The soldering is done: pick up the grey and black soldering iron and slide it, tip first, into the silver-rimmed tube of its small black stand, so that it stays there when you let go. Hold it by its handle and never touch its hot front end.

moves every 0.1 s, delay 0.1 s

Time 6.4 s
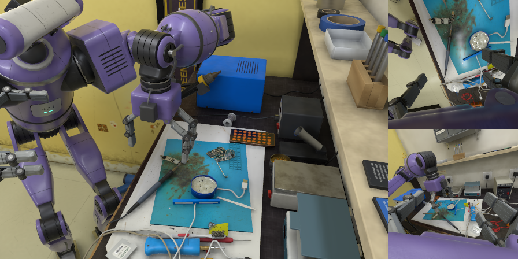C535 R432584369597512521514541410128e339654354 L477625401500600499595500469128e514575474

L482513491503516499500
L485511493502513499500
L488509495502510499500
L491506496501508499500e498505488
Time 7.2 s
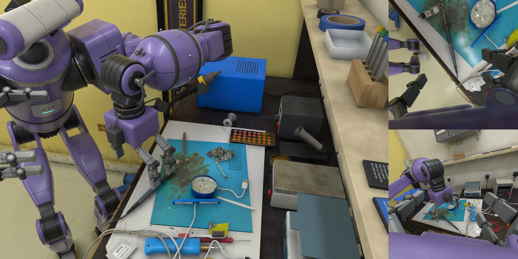C535 R432585369597512521514541410128e339654353 L467632396502600504582500443128e512578463

hold
hold
L501506500500501500460e500496503
L501513501500501500460e500496503
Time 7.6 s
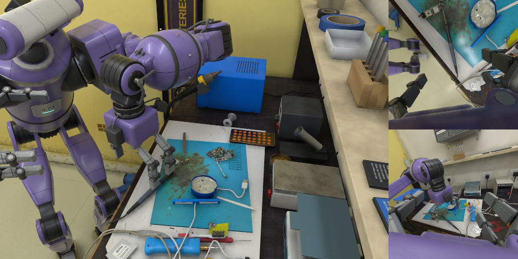C535 R432584369597512521514541410128e339654353 L467633396502600504582500443128e512577463

L500515500500500500460e499494502
L500516500e499495501
L500516500500500500460e500500500
L501516501500500500460
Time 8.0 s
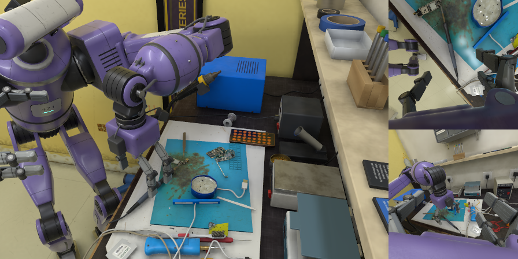C535 R432584369597512521514541410128e339654354 L467640396503600505582500442090e512575464

L500516501500500500460
L500516500499500500460
L500516500499500500460
L501515500500500500464
